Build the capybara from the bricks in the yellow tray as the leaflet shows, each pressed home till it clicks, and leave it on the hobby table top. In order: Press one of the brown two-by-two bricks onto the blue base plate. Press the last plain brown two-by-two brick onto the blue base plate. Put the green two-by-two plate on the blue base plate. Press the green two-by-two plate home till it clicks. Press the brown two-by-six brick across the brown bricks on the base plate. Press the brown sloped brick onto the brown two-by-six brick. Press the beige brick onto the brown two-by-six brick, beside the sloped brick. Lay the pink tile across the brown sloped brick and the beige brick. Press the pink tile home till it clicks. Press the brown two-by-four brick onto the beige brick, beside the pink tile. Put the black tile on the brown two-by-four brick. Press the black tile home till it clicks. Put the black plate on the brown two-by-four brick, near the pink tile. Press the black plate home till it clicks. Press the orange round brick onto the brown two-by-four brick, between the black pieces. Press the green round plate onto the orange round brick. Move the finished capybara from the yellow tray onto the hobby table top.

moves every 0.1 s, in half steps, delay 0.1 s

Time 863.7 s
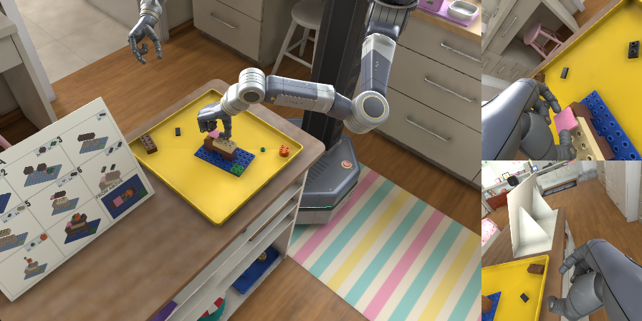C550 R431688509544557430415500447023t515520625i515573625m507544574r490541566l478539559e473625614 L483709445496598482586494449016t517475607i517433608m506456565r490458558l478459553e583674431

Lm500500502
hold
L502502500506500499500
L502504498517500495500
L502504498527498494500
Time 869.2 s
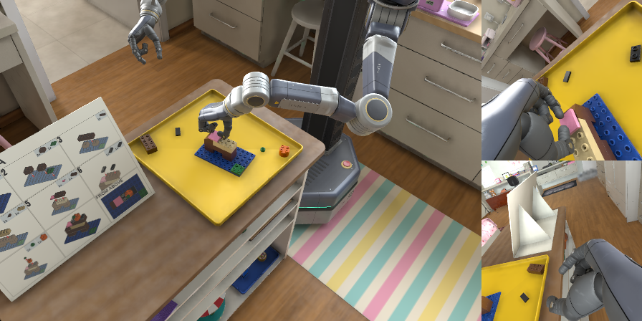C550 R431688509544557430415500447023t515520625i515573625m507544574r490541566l478539559e473625614 L483709446491599486585501448004t517468607i519444608m506456574r490460566l479461560e586676431

Lt500496500
Lt500496500
L502502500t500496500
L502506500t500496500i500501500
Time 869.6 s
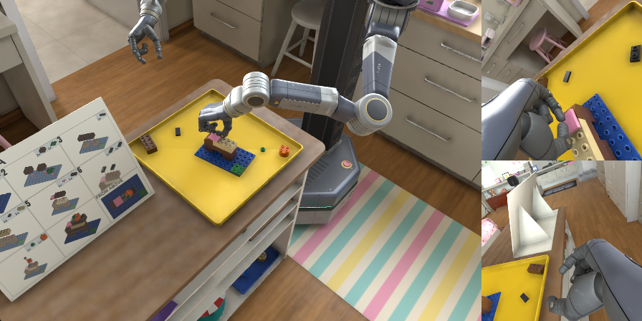C550 R431688509544557430415500447023t515520625i515573625m507544574r490541566l478539559e473625614 L483709446491599486585501448000t517464607i519448608m506456574r490460566l479461560e586676431

L502512500t500495500
L504516499t500500499
L504518499498500500500t501496497i501505497r500500499l500500499
L504522499t501495497i501506497m500500497r500500497l500500497
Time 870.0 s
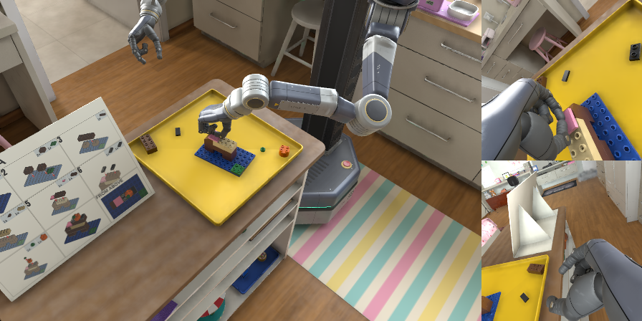C550 R431688509544557430415500447023t515520625i515573625m507544574r490541566l478539559e473625614 L483710446490599486585501448000t517460607i519448608m506456574r490460566l479461560e586676431

L506526499t502489494i502510494
L506524499t502485491i503514492m500500497r500500497l501499497
Lm500500497r500500497l501499498
Lm500500497l501499498
